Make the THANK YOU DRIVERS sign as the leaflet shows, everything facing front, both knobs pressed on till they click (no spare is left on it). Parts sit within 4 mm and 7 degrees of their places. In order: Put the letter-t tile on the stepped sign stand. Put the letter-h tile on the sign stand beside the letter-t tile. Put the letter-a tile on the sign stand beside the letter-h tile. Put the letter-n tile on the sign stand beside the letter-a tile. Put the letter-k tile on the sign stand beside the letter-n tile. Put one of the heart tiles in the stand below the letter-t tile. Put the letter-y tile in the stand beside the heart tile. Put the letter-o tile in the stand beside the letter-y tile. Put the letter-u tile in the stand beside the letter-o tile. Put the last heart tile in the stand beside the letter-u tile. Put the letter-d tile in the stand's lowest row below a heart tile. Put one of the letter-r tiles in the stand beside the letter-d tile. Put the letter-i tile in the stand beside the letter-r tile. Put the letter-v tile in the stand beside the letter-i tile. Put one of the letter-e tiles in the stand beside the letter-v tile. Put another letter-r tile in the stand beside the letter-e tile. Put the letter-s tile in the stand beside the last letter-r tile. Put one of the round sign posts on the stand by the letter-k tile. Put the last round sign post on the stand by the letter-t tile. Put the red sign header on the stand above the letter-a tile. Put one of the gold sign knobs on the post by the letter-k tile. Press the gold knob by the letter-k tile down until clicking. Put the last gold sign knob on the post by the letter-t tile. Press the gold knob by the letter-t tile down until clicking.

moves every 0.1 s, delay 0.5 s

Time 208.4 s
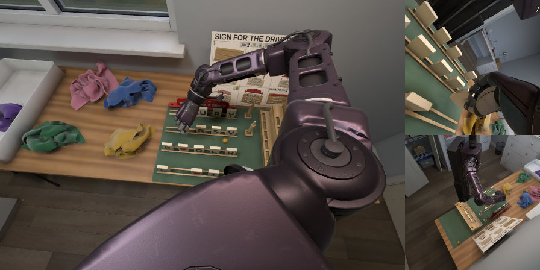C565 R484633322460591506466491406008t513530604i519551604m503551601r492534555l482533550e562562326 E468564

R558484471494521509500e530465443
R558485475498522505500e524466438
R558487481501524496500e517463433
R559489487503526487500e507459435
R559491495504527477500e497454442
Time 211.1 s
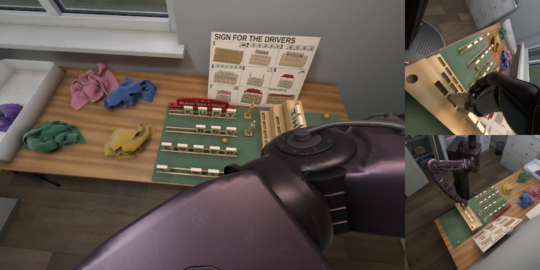C565 R582617296529589534404526512008t513530604i519551604m503551601r492534555l482533550e598511253 E468564

R499505501
R497502500
R496501499
R497500499500500501500
R500501499500500504500
R503502501498500508500
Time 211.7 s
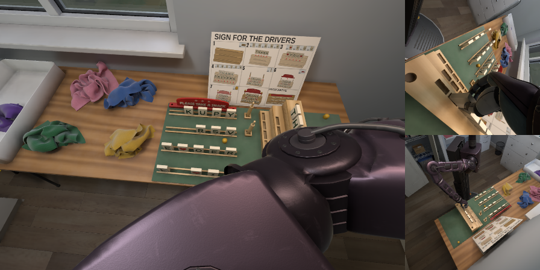C565 R582620297532587536405528517008t513530604i519551604m503551601r492534555l482533550e600515251 E468564

R506503503496500511500
R506505503496500511500
R505506503498500510500
R502504501
hold
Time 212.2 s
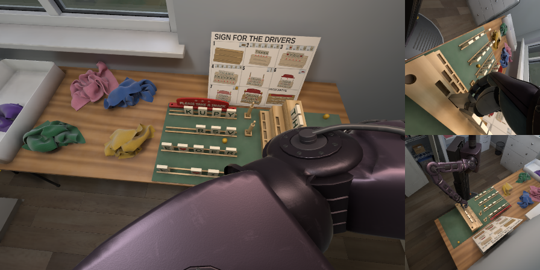C565 R582621297530588536405526517008t512530604i519551604m503551601r492534555l482533550e600516251 E468564

hold
hold
R499500501t500506498i500497499m500498499
R499499501t500502500i500499500m500499500
R499496501t500499500i500501500m500501500
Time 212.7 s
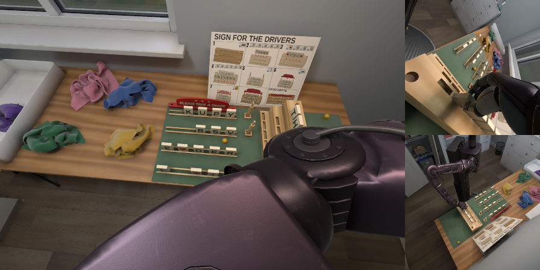C565 R584624297514593533402510516008t512530604i519551604m503551601r492534555l482533550e602521252 E468564

R498492501t500497500i500503500m500503500
R494487503501498501500t500496499i500505500m500505500
R488484506504496502500
R478486514509491503500t500493500i500502501m500503502
R469491522513486505500i500502501m501500503
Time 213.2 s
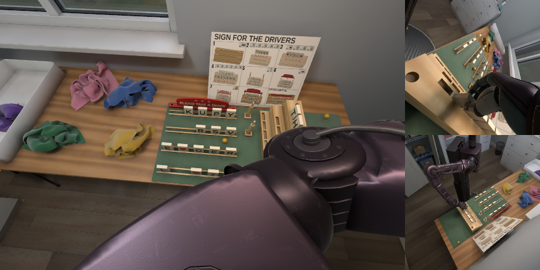C565 R584624297515593533402510516009t512530605i519551604m503551601r492534555l482533550e602521252 E468564

R458498529517480508500i501502501m502501503
R451503535520476510500
R448506538521474512500m501501501
R448507539520473513500i500501500m501501501
R446508538516473512500
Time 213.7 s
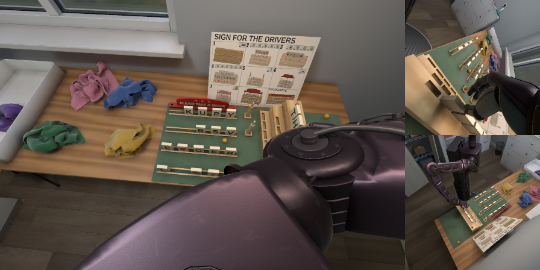C565 R580617301510591539401507510019t512525604i519556604m503557602r492534555l482533550e601518251 E468564

R445509537511473509500m500501500
R444511535504473503500e481524574
R442513533499473497500e470516579
R440515530494474490500
R437515528492474484500
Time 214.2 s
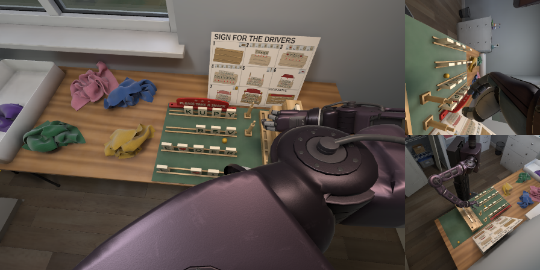C565 R554618320471571564406492466025t512521604i520558605m505558605r492534555l482533550e606539260 E468564

R437516526493475481500e435507571
R437517526496474480500e421504566
R439517525499475479500e412503555
R444519522501477481500e409506540
R454519517502480485500e419510524
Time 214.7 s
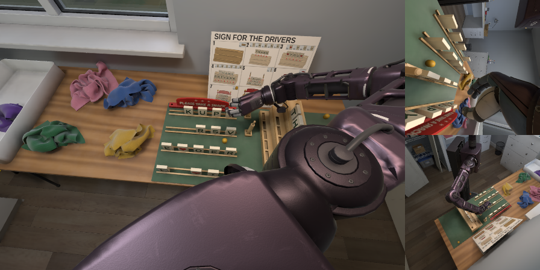C565 R524624338441567544434491425026t512520604i520558605m505559605r492534555l482533550e594551299 E468564

R467518511503485489500
R482514505502492494500
R492510501
R498505499501499499500
hold
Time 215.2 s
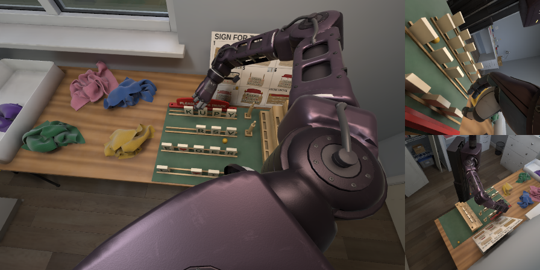C565 R496633349453587516469501405026t512520604i520558605m505559605r492534555l482533550e554555330 E468564

hold
hold
hold
R501499499
R501499498
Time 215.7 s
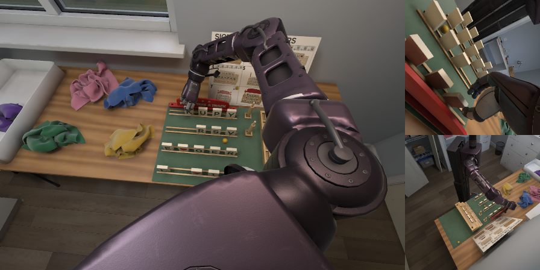C565 R484642354463593510488506401026t512520604i520558605m505559605r492534555l482533550e535560333 E468564

hold
hold
hold
R500503499
R500507499
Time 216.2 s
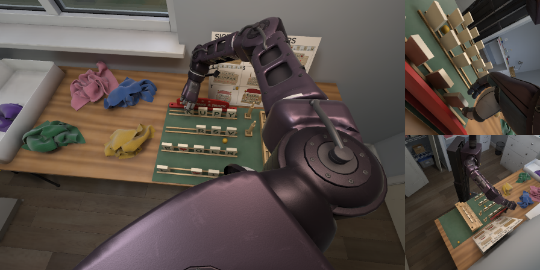C565 R485642354464593510488506401026t512520604i520558605m505559605r492534555l482533550e535560333 E468564

R500511499
R500513498
R500511498
R500508499
R499504499
hold
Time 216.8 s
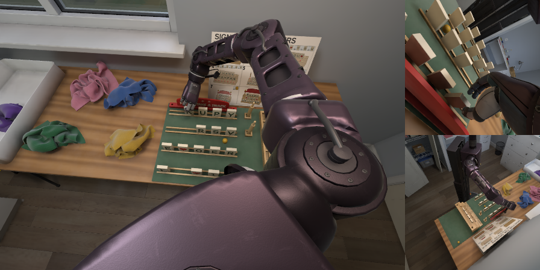C565 R485643354464593510488506401026t512520604i520558605m505559605r492534555l482533550e535561333 E468564

hold
hold
Rt500503500i499498500m499498500
Rt500506500i499496499m499496499
Ri499496499
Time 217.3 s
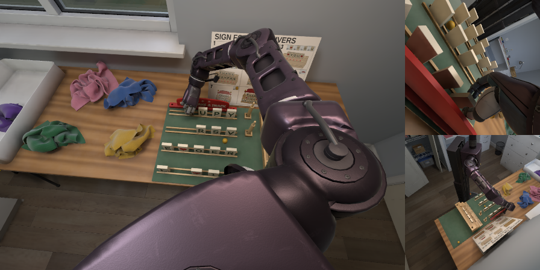C565 R485648354464593510489506401026t512520604i520558605m505559605r492534555l482533550e533565332 E468564

Rt501506499i500496499m499496498
Rt501507499i500496499m499496498
Rt501507499i500496499m499496498
Rt501506499i499496498m500496498
Rt501507498m500496498
Rt500508498i499496499
hold
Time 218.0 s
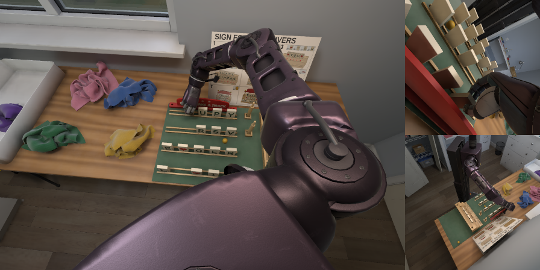C565 R485648354464593510488506401016t513526604i519554604m504555604r492534555l482533550e533565332 E468564

Rt499508498
hold
R500499499t500508497
R500496499
R500491498500501501500
